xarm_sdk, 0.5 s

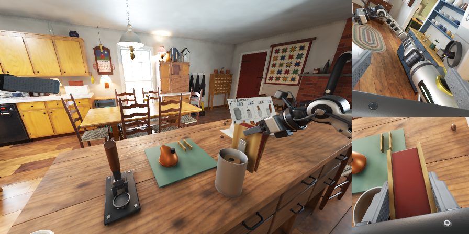R 388 -512 231, 79 -1 -61, -2 -100 -1, 51. L 336 63 442, -48 -87 -7, -84 44 32, 110. Base. Camera 123 -43 441, 84 -43 -32, -46 -89 0
right.set_servo_cartesian([388.5, -511.7, 231.3, -179.5, -52.2, -1.4])
right.set_gripper_position(397)
left.set_servo_cartesian([335.6, 62.8, 442.1, 102.2, -70.9, -40.6])
left.set_gripper_position(850)
base.move(0.0, 0.0, 0.0)

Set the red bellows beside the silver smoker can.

right.set_servo_cartesian([380.3, -511.2, 225.1, -179.1, -51.8, -1.6])
right.set_gripper_position(298)
left.set_servo_cartesian([335.5, 63.0, 442.1, 102.2, -70.9, -40.6])
